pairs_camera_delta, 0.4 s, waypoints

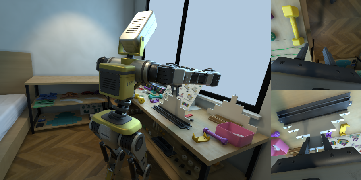R 321 33 1079, 16 92 36, -43 -26 87, 37. L -70 -42 1394, -8 96 26, -99 -5 -11, 50. Base. Camera 471, 8 -96 -25

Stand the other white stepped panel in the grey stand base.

R: position x=+0 y=-7 z=-3 rotation rx=+0.2 ry=+0.0 rz=+0.0 grip=+10 | L: position x=+0 y=+0 z=+0 | base forward=+0 left=+0 turn_left=+0.0
